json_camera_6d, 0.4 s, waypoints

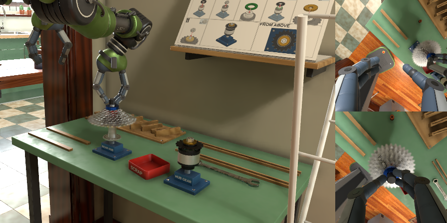R -171 -40 1035, -5 96 28, 95 -4 30, 14, tips 0 -18 146, 12 12 147, -12 14 148. L -351 -156 1001, -5 96 29, 100 4 6, 50, tips 0 34 145, 12 -33 147, -12 -33 146. Base. Camera 435, 5 -96 -28
{"right": {"position": [-0.171, -0.040, 1.035], "rotation": [-0.304, -0.283, 0.910, 0.952, -0.044, 0.304], "gripper": 0.014, "thumb": [0.000, -0.018, 0.146], "index": [0.012, 0.012, 0.147], "middle": [-0.012, 0.014, 0.148]}, "left": {"position": [-0.351, -0.156, 1.001], "rotation": [-0.049, -0.288, 0.956, 0.997, 0.035, 0.062], "gripper": 0.050, "thumb": [0.000, 0.034, 0.145], "index": [0.012, -0.033, 0.147], "middle": [-0.012, -0.033, 0.146]}, "base": [0.000, 0.000, 0.000]}

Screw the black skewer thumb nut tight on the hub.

{"right": {"position": [-0.172, -0.040, 1.036], "rotation": [0.625, -0.193, 0.757, 0.780, 0.209, -0.590], "gripper": 0.000, "thumb": [0.000, -0.004, 0.140], "index": [0.012, 0.003, 0.143], "middle": [-0.012, 0.002, 0.142]}, "left": {"position": [-0.351, -0.156, 1.001], "rotation": [-0.049, -0.290, 0.956, 0.997, 0.036, 0.062], "gripper": 0.051, "thumb": [0.000, 0.034, 0.145], "index": [0.012, -0.034, 0.147], "middle": [-0.012, -0.034, 0.146]}, "base": [0.000, 0.000, 0.000]}
